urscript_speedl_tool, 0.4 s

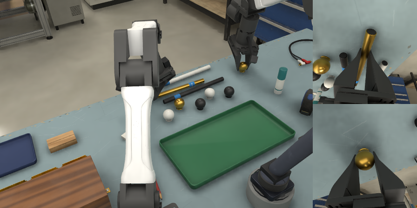R 284 594 916, -6 98 18, -99 -3 -13, 32. L -53 601 777, 24 97 10, -42 1 91, 15. Camera 614, -4 63 77, 100 7 0

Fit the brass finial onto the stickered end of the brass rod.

speedl(in_tool([-0.010, 0.022, -0.137, -0.47, 0.18, 0.03]), a=5) # right
rq_move(179) # right
speedl(in_tool([-0.018, -0.021, -0.060, -0.04, -0.15, -0.07]), a=5) # left
rq_move(238) # left
